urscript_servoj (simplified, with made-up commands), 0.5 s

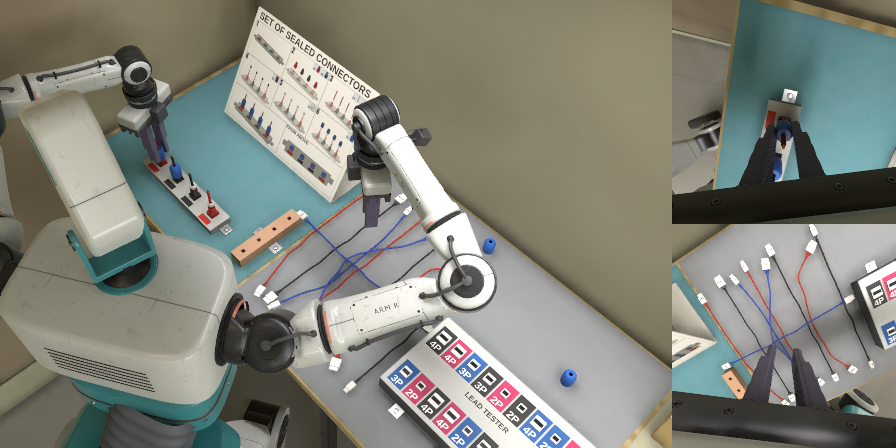R joints 125 64 -98 109 -68 107 -63, 384 -319 194, 0 0 -100, -94 -34 0, 24. L joints 109 34 -111 82 107 -82 122, 533 209 58, 0 0 -100, 98 -19 0, 24. Torso joints 249. Base. Camera -412 -464 1278, 57 15 -81, 26 -97 0
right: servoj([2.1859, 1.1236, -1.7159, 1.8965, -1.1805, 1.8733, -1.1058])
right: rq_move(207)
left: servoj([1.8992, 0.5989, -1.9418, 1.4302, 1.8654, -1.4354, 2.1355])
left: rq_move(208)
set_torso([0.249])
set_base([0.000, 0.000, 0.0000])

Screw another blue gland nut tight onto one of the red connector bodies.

right: servoj([2.1840, 1.1222, -1.7170, 1.8948, -1.1819, 1.8717, -1.1068])
left: servoj([1.8403, 0.6074, -1.8619, 1.4227, 1.8094, -1.4766, 1.0938])
left: rq_move(224)
set_base([0.000, 0.000, 0.0001])
